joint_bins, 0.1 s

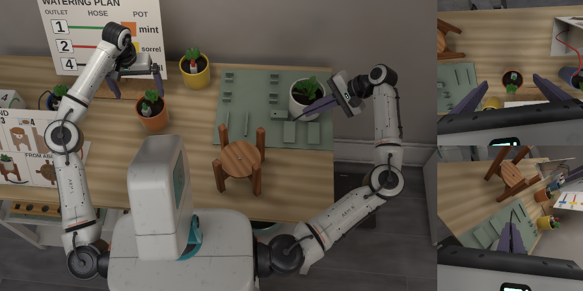R joints 96 59 -85 56 132 -95 46, 537 -354 184, 8 70 -71, 66 50 56, 4. L joints 117 15 -103 45 -68 105 -150, 583 176 252, 0 0 -100, 0 100 0, 128. Torso joints 269. Base. Camera -232 -167 1354, 49 7 -87, 1 -100 -8

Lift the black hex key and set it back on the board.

124 129 127 129 129 132 139 1 128 128 128 128 128 128 128 255 128 128 128 128
